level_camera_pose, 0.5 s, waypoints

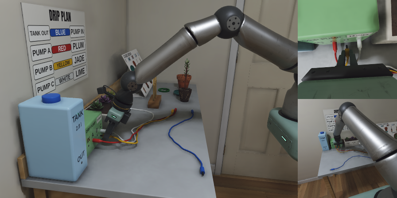R -144 385 769, -40 91 7, 17 0 99, 12. Base. Camera 435, 1 30 95, 100 -2 0
R464596442460591507517500599012 B500500500

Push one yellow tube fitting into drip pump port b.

R462597443459591507517500599000
